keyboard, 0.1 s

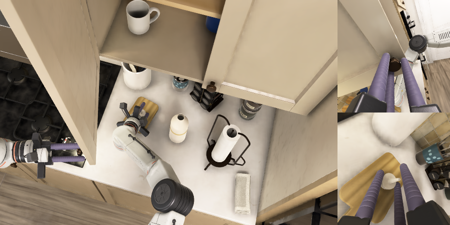R -52 1536 666, 26 59 76, 18 -81 56, 45. L -212 1064 329, 100 1 4, 4 25 -97, 32. Camera 1582, 4 92 39, 100 -4 0

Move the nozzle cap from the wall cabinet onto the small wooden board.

R> x4 L> x32
